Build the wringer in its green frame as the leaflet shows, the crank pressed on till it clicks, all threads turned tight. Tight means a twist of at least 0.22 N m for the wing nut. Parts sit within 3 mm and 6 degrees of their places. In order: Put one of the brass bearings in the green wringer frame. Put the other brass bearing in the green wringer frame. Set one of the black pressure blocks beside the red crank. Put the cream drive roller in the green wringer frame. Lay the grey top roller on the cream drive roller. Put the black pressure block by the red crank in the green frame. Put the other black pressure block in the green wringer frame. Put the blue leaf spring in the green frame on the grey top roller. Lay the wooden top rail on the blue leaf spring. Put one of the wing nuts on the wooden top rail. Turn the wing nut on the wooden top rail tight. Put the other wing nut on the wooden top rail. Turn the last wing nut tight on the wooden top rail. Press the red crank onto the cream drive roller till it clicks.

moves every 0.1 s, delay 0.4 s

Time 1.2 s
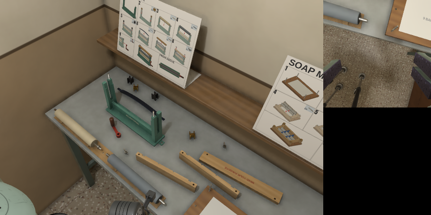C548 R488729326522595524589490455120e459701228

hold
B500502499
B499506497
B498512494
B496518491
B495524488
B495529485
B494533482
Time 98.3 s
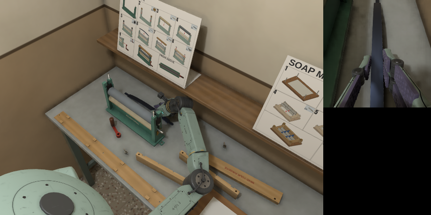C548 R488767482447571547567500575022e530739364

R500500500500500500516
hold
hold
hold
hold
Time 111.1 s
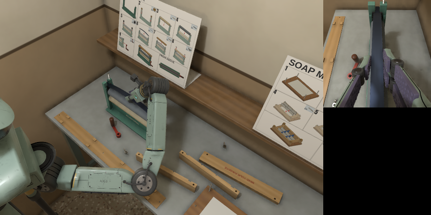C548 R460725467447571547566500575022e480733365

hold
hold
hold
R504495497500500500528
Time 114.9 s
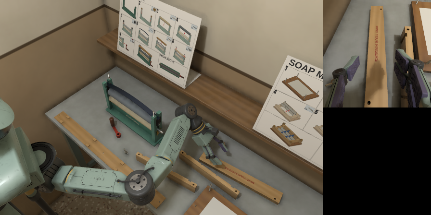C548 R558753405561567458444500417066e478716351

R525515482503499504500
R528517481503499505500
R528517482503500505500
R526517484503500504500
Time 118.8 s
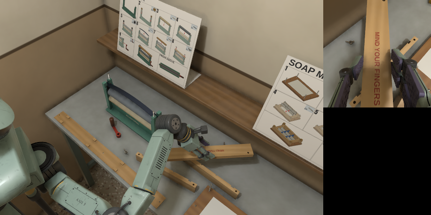C548 R539733401563577508511502401051e463712317

R450474517501472499500e496510494
R450475518501472499500
R451478519501472499500
R454481519501473499500
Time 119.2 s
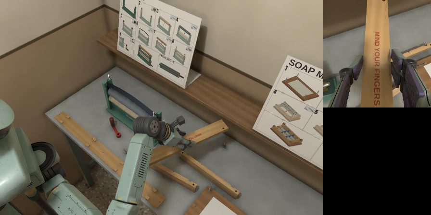C548 R517723406557575533548502412051e455713308

R457484518501475499500
R457486518501476499500
R455488520500474499500
R451488523500471499500
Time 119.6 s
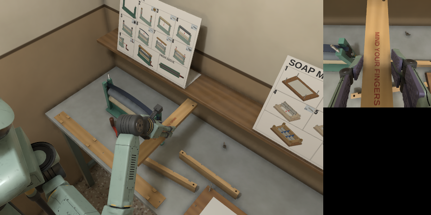C548 R496712414540574554579501439051e455716306

R450490525500470499500
R449493527499470500500
R449495529499469500500
R450496531499469500500
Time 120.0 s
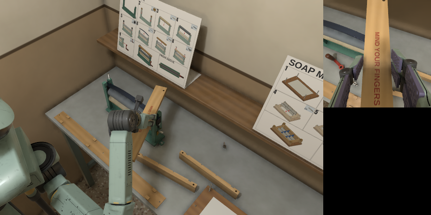C548 R477707422519573566596500472051e459718311

R451499531499469500500
R451500532499469500500
R454502533499470500500
R458503531499472500500
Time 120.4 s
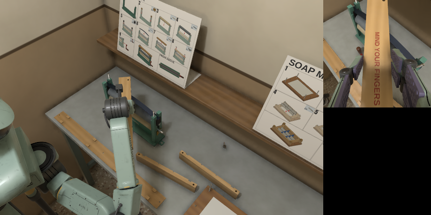C548 R456704433490574566599498516051e468717324

R469502523499479500500
R480501514500487500500
R491500506500494500500
hold
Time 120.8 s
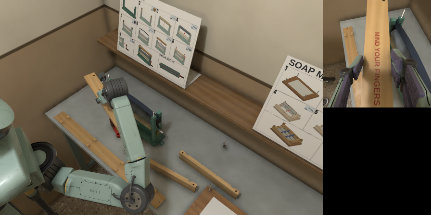C548 R435704447463576553581499558051e477716347

hold
hold
R509500503
R520501507
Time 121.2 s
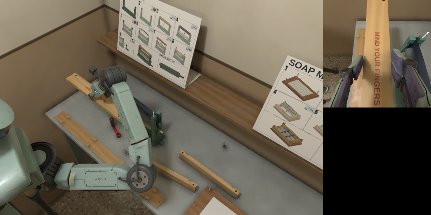C548 R426705454452577543566500575051e480715361

R530501512
R536502514
R539502515
R539502515500501500500
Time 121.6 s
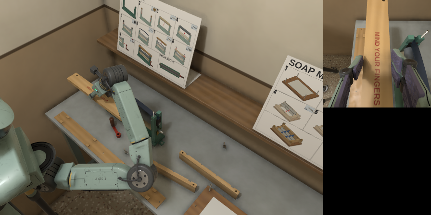C548 R428705455452577543566500575051e480715362

R540501515
R538502515
R532505512
R522506509
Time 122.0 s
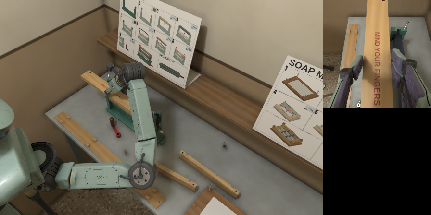C548 R443706461451576542566500575051e480717364

R512507504
R504506501
R500506500
R500505500
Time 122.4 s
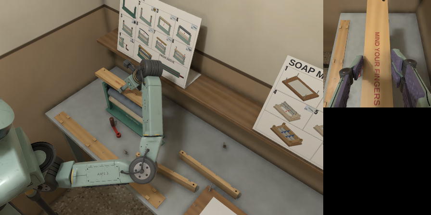C548 R458708466451576542566501575051e480717369

hold
R500501499
hold
R500499499500500500500
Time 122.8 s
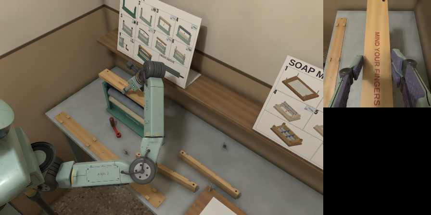C548 R460711467452576543566500575051e480718369

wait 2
R500504500
R500510500
R500513500
R500512499
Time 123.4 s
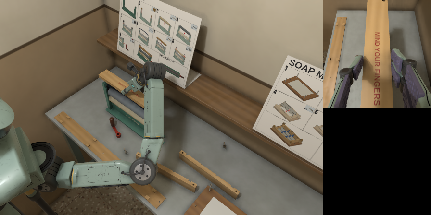C548 R460712467451576543566500575051e480719369

R500509499
R501506500
R501503500
hold
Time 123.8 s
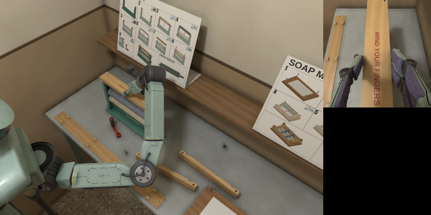C548 R460716467451576543566500575051e480722368

hold
R500500499500500500515
hold
hold
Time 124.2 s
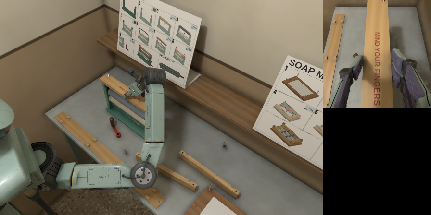C548 R460718467451576543566500575051e480724367

hold
hold
hold
hold
hold
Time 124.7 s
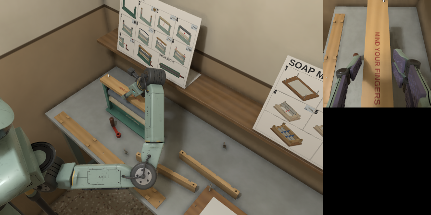C548 R460718467451576543566500575063e480724367

R504494497
R509488493500501500500
R517483488500503500500
R526483484500506501500
R535490482500512502500
R540499482499517503500
